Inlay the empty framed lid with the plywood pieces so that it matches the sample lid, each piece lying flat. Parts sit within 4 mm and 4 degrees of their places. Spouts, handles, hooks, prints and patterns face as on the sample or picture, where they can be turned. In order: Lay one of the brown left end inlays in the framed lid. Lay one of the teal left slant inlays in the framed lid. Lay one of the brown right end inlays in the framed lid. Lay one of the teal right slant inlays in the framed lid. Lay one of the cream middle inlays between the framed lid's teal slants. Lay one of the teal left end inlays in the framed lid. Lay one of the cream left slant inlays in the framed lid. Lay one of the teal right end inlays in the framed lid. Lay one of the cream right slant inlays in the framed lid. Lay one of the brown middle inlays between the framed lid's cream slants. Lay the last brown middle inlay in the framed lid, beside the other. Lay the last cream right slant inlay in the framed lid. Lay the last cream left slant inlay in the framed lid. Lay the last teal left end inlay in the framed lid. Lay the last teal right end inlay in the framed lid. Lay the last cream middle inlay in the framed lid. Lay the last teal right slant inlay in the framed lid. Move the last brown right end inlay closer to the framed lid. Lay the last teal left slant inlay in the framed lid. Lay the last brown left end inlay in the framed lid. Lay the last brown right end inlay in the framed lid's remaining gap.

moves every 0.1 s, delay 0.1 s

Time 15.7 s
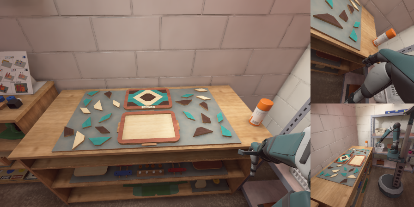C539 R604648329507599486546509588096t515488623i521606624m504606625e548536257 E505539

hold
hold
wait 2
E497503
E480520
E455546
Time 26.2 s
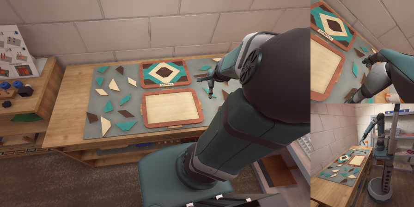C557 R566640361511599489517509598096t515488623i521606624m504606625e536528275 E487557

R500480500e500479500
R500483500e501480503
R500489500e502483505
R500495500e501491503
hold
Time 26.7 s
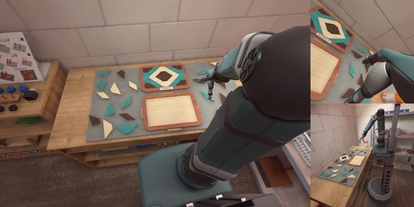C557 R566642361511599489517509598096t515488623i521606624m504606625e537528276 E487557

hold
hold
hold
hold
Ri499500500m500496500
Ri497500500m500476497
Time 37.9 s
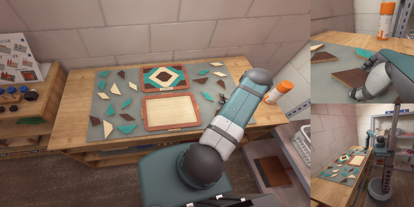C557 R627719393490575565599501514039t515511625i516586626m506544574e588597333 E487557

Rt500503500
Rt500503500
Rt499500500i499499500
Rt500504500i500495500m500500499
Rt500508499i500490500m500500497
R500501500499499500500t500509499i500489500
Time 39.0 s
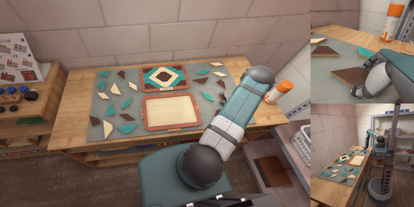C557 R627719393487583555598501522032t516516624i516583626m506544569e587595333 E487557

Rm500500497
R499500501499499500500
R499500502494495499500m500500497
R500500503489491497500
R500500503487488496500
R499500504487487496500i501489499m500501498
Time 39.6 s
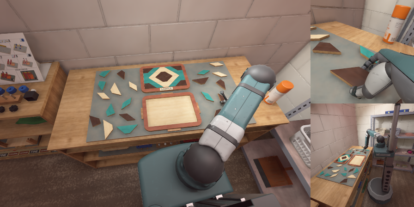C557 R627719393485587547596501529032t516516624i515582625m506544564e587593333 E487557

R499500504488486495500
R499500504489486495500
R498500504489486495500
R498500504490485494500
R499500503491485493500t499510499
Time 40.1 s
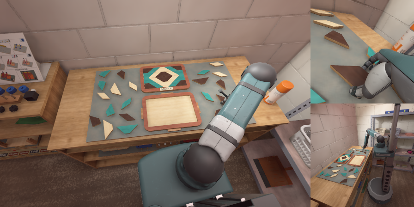C557 R627719394485596522586502551032t516516624i515582625m506545562e586591333 E487557

R499500503491485493500
R498500503491485493500
R498500502492485493500
R498500502493485492500
R498500502493485492500
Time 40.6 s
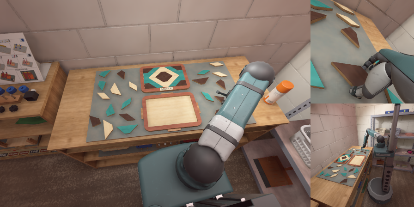C557 R626719394496600502566501575032t516516625i515582625m506545562e584590334 E487557

R498500501494485492500
R498500501494485491500
R498501500495484491500
R498501500495485490500
R498501500496485490500
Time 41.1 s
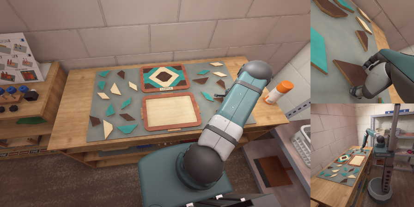C557 R626719394512599492544502590032t516516624i515582625m506545562e583590335 E487557

R497501500496485490500
R497501500497485489500
R497501500497486488500t498510499
R498501499498486488500
R498502499498487487500
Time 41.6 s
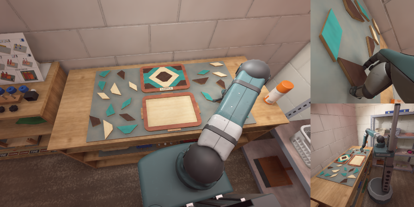C557 R626719394536593493516502599032t515516624i515582625m506545562e582590336 E487557

R498502499499487487500
R497502499499488486500
R497502498500488486500t501509499i502491500
R498500498501490486500
R499492499501494491500i501491500
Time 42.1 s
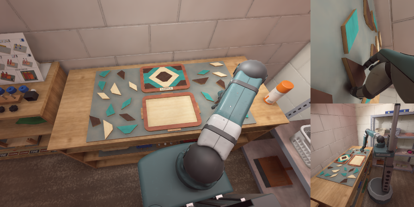C557 R625719394557582502495502600032t514516624i515582625m506545562e581592337 E487557

R500481500500498497500i500490499
R500469500t501510498
R498462498
R486465492499500502500
R472473484498499504500t502510499
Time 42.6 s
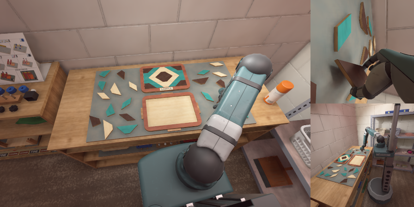C557 R625707394563577506489502599032t514516624i516582625m506545562e579582335 E487557

R463482478497499505500
R459489476497499506500
R457494475496498506500
R457497475496498506500
R457498476496498506500
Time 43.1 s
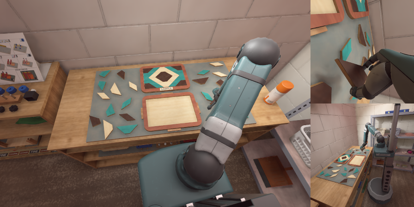C557 R605698383556583503486505599032t515516624i516582625m506545562e570566330 E487557

R456500476496497506500
R456502475495497506500
R456503475495497506500
R456505476496496505500
R457508477496495505500
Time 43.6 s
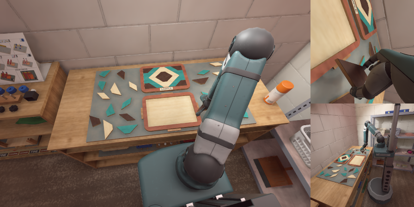C557 R581698369547588499480511597032t515516624i516582625m506545562e560559330 E487557

R461515479496496504500
R468522483496496504500
R481526491
R493526497499499501500
R498516500
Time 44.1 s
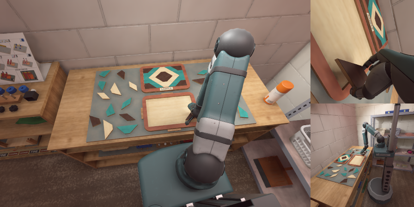C557 R563709358541591497472516595032t515516624i516582625m506545562e554568338 E487557

hold
hold
R500500500
hold
R501505500502501500500
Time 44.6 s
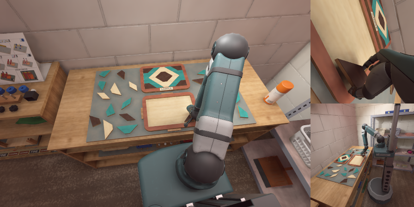C557 R563712359541591497472516595032t515516624i516582625m506545562e554570339 E487557

R500510498504502500500
R500511498
R500509499
hold
R500501500
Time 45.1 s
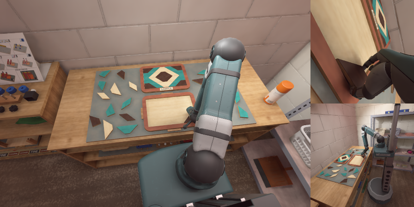C557 R563716358541591499474512596032t515516624i516582625m506545562e555575342 E487557

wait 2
Rt501508499i500493499
Rt500503500i500498500
Rt500499500i500501500
Rt500497500i500503500
Rt500495500i500505500
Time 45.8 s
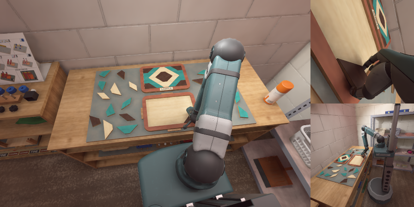C557 R563716358541591499474512596034t515515624i515583625m506545562e555575342 E487557

Ri500504500
Rt500495500i500501500m500499503
Ri500499500m500499507
Rm500499509
R501500498m500499507
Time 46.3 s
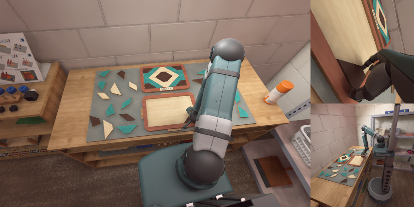C557 R563716358541591499474512596041t515509624i515587625m506544565e555575342 E487557

R501500497m500500505
R501500497m500500503
R501500497501500499500
R501500498
R501500499500500500500
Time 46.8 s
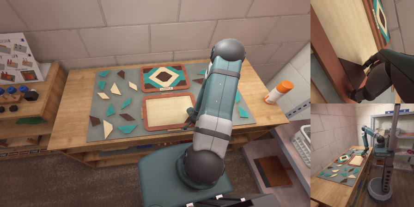C557 R563716357541591500474512596042t515508624i515586625m506543573e556576342 E487557

R500500500
Ri500499500
hold
Rt501505500i500494500m500500501
R500499502
R500497503t500505500i500499500
R500488502t500504500
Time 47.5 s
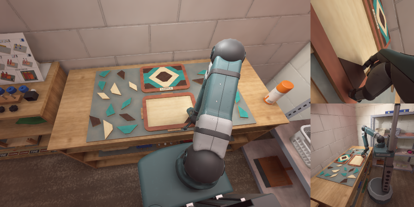C557 R563716357541591500474512596037t515511624i515583625m506543574e556576342 E487557

R501478501500501500500t500502500i500496500m500500499
R509477505502506502500t500505500i500491500m500500497
R519482510503512505500t500501500i500496500m500501500
R525488512504516507500t500503500i500498500
R527492513504517507500t500499500i500502500m500500502
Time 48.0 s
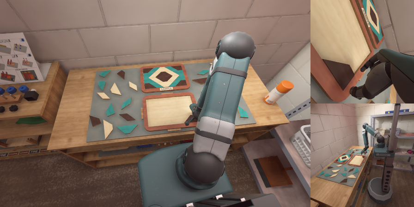C557 R568706361537593498485508599029t515516624i515577625m506544573e558565335 E487557

R527494512504517507500
R527495513505517507500
R528496513506516507500t500499500
R528497512506516506500
R529497512506516507500
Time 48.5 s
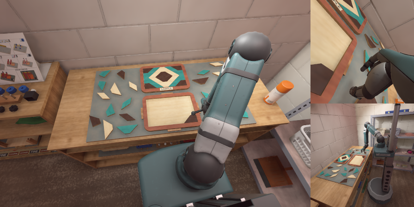C557 R581704367524597497514500599031t515515624i515579625m506543575e564564332 E487557

R529497513506517507500
R529498513506516507500
R529498512507516507500
R530499512507516507500
R530499513507516507500
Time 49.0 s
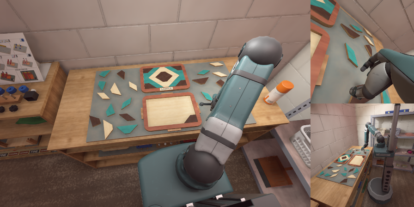C557 R596703374510599503544493590031t515515624i515579625m506543575e571566329 E487557

R530499513507515507500
R531500512508515507500
R531500512508515507500
R531500513509515507500
R531501513509515507500
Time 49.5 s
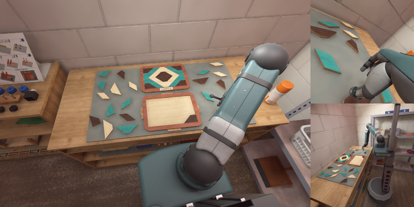C557 R613702383498599517571490569031t515515624i515579625m506543575e579572328 E487557

R532501513509515507500
R531502512509515507500
R531503512509514507500
R532503513509514507500
R532504513510514507500
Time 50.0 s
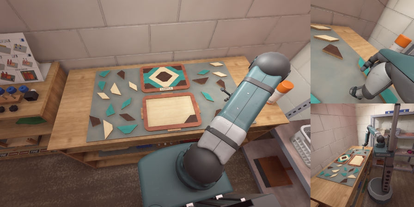C557 R630704391492594534589491545031t515515624i515579625m506543575e585580328 E487557

R532505513510514507500
R532505513510514507500
R533507513511514507500
R531511512510513507500
R523518509508510505500
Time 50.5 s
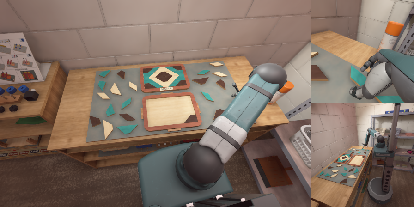C557 R645706399491585552598498521031t515515624i515579625m506543575e590589328 E487557

R514522505505506503500
R506516501
hold
R501500499
hold
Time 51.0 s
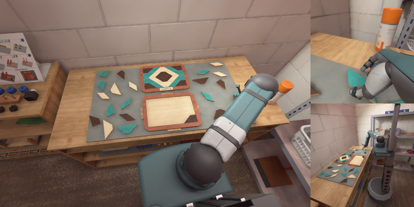C557 R652714402492580559599502511031t515515624i515579625m506543575e593600329 E487557

R500501500
R500507499
R501513499
R501514500
R500512500
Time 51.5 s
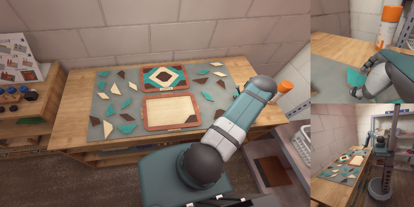C557 R653716402492580559599502511031t515515624i515579625m506543575e594603329 E487557

R500506500
hold
hold
Rt500505500i500495500
R500501500500500500500
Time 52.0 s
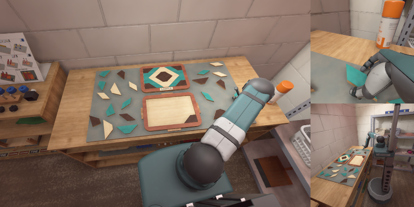C557 R653719402492580559599502511030t515516624i516578625m506543575e594606329 E487557

hold
Rt500504500i500495500
Rt500504500
Ri500495500
Rt499500500i500498500
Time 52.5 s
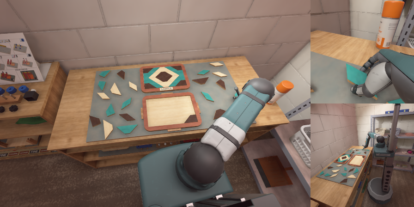C557 R653719402492580560599501511023t515521624i516575626m506543575e594606329 E487557

Rt500504499i500494499m500500499
Rt500508498i500490498m500500497
Rt501510498i501489498
R499501501499499500500m500500497
R499500501493495499500i501489498m500500497
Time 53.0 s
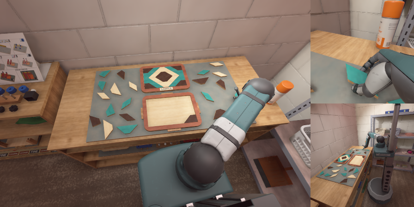C557 R653719402492580559599501511020t515524624i516574625m506543572e594606329 E487557

R499499503488491498500m500500497
R500499504486488498500t500506499i500490498m500500497
R500499503486487497500t500503499i500494499m500500497
R499499503487487496500t500503500i500496500m500500497
R499499504488486496500
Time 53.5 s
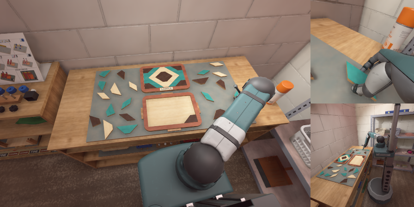C557 R653719402487592538596501530021t515522624i515573625m506544567e593605330 E487557

R499499504488486495500m500501499
R499500503489486495500
R500500502493491497500
Rt499505499i501495499
Rt499504499i501496499m500500501
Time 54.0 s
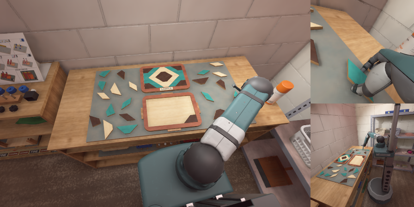C557 R653719402488597519587502549022t516522624i515573625m506544566e593606330 E487557

Rt499505499i501495499
Rt499504499i500496499
hold
R499500501498497499500
R499500502494491496500
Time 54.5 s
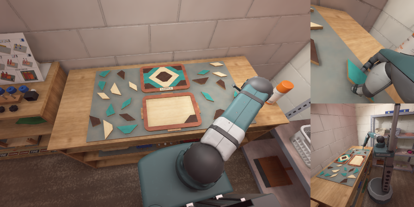C557 R653719402488598518587502549022t515522624i515573625m506544567e593606330 E487557

R499500502492486494500
R498499502491484493500
R498499502491484493500
R499500502492485493500
R499500501493485492500
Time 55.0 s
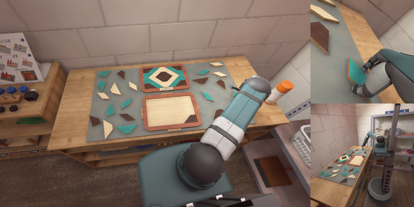C557 R652719403497600501571501570022t515522624i515573625m506544567e592607331 E487557

R498500501493484492500
R497500502493484491500
R498500501494485491500
R498500501495485491500
R497500501495485490500
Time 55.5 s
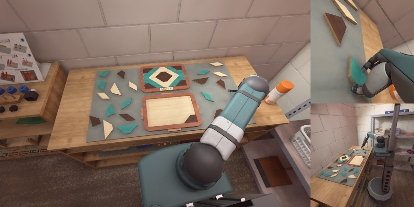C557 R652719403514598490548501588022t515522624i515573625m506544567e591607332 E487557

R497501500495485489500
R497501500496485489500
R497501499496486488500
R498501499497486488500
R498501499498487487500
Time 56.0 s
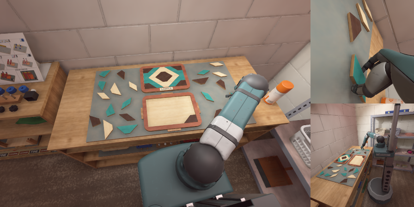C557 R652719403538592490522501598022t515522624i515573625m506544567e589605333 E487557

R497501499498487486500
R497501499498488486500
R498502499499488485500
R498502499500489484500
R497502499501490484500
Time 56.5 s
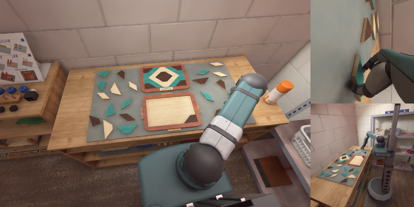C557 R651719403563578499499502600022t515522624i515573625m506544567e588604334 E487557

R498497499501493488500
R499486499500497494500
R499473499
R498461499500500500500
R488462494500499501500
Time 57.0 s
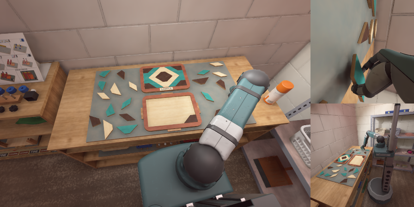C557 R650709403573568506491501600022t515522624i515573625m506544567e587596334 E487557

R469473487500498502500t499505499i501495500
R456485482500497502500t499506499i501494500m500500499
R452491481499497503500t499507499i501493500m500500498
R451494480499496503500t501508499i501492499m500500497
R450496480500496503500t501509498i501491498
